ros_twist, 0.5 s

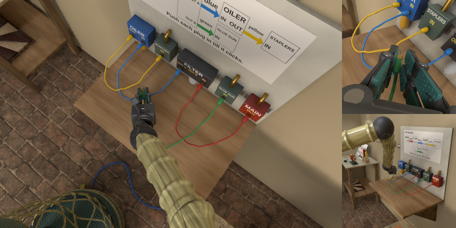R 737 212 992, 44 73 -53, 86 -52 0, 15. Camera 591 -126 1851, 21 24 -95, 81 -59 3

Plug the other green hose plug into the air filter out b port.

twist: {linear: {x: 0.116, y: -0.049, z: 0.005}, angular: {x: 0.02, y: -0.01, z: -0.70}}
gripper: {position: 0.000}
